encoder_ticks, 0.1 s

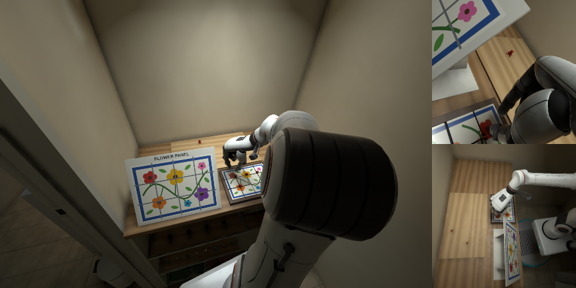R joints 38 -1 121 28 63 -111, 488 -163 951, 1 1 -100, 86 50 2, 5, tips 21 47 177, 22 85 178, 9 62 105, -14 57 94, -30 55 85. Torso joints 438. Base. Camera 20 122 1517, 72 -30 -62, -39 -92 0
2481,2034,3430,2370,2760,785,5,21,47,177,22,85,178,9,62,105,-14,57,94,-30,55,85,438,0,0,2048

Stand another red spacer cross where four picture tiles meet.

2405,2085,3364,2384,2693,900,5,22,47,177,22,85,178,9,61,105,-14,57,94,-30,55,84,438,0,0,2048
